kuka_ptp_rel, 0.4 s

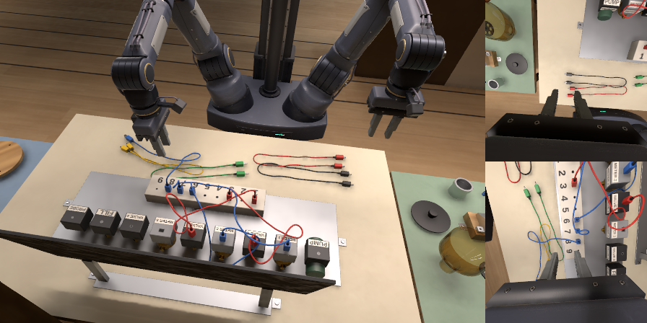R joints -6 23 -10 80 -9 76 -90, 498 -256 188, 0 13 -99, 100 -1 0, 31. L joints -20 7 -22 89 -18 84 0, 412 300 252, 0 0 -100, 0 -100 0, 31. Torso joints 476. Base. Camera 1043 18 797, -65 -7 -75, -14 99 3

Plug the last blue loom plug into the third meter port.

R: PTP_REL {A1 0.32, A2 -0.03, A3 -0.04, A4 -0.01, A5 0.14, A6 -0.04, A7 -0.39}
L: PTP_REL {A1 -0.30, A2 -0.01, A3 0.18, A4 0.06, A5 -0.15, A6 0.10, A7 0.48}
SET_base({forward -0.1, left -23.9, turn_left -0.02})
